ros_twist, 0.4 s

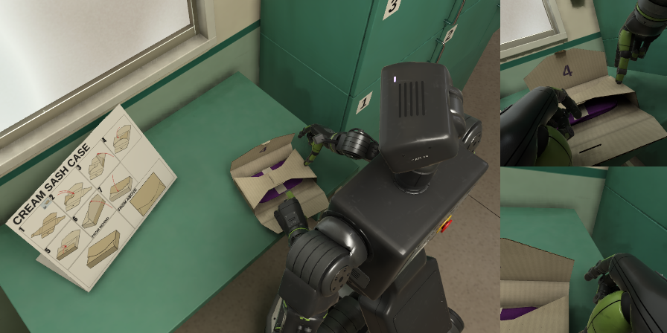R 392 -172 857, 33 33 -88, 81 -58 9, 58, tips 16 -3 124, 15 96 126, 6 44 75, -10 40 66, -21 39 59. L 268 -12 833, 29 -50 -82, -88 20 -43, 40, tips 15 -9 116, 15 -84 116, 6 -44 74, -9 -40 66, -21 -39 59. Base. Camera -113 535 2028, 41 -38 -83, -69 -72 0

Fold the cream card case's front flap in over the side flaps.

right_twist: {linear: {x: 0.001, y: 0.000, z: 0.000}, angular: {x: 0.00, y: 0.00, z: 0.00}}
right_gripper: {position: 0.058}
right_thumb: {thumb_x: 0.000, thumb_y: 0.000, thumb_z: 0.000}
right_index: {index_x: 0.000, index_y: 0.000, index_z: 0.000}
right_middle: {middle_x: 0.000, middle_y: 0.000, middle_z: 0.000}
right_ring: {ring_x: 0.000, ring_y: 0.000, ring_z: 0.000}
right_little: {little_x: 0.000, little_y: 0.000, little_z: 0.000}
left_twist: {linear: {x: 0.067, y: -0.016, z: 0.104}, angular: {x: 0.04, y: 0.08, z: -0.04}}
left_gripper: {position: 0.039}
left_thumb: {thumb_x: -0.001, thumb_y: -0.003, thumb_z: -0.002}
left_index: {index_x: 0.000, index_y: 0.000, index_z: 0.000}
left_middle: {middle_x: 0.000, middle_y: 0.000, middle_z: 0.000}
left_ring: {ring_x: 0.000, ring_y: 0.000, ring_z: 0.000}
left_little: {little_x: 0.000, little_y: 0.000, little_z: 0.000}
cmd_vel: {linear: {x: 0.000, y: 0.000}, angular: {z: 0.000}}
